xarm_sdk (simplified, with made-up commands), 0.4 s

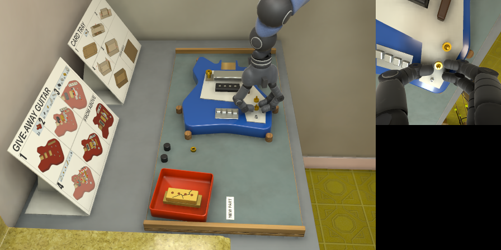R 672 -248 60, -1 0 -100, -85 -52 0, 18, tips 0 -21 158, 15 20 161, -15 19 160. Base. Camera 490 762 911, 29 -68 -67, -93 -35 -5
arm.set_servo_cartesian([672.0, -248.0, 60.2, 179.7, 0.1, -58.5])
arm.set_gripper_position(99)
arm.move_thumb(0.0, -21.0, 158.5)
arm.move_index(15.2, 19.8, 160.7)
arm.move_middle(-15.2, 18.9, 159.9)
base.move(0.0, 0.0, 0.0)

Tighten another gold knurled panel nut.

arm.set_servo_cartesian([668.7, -252.0, 60.5, 179.8, 0.3, -24.6])
arm.set_gripper_position(43)
arm.move_thumb(0.0, -15.9, 158.5)
arm.move_index(15.2, 13.6, 159.6)
arm.move_middle(-15.2, 13.9, 159.9)
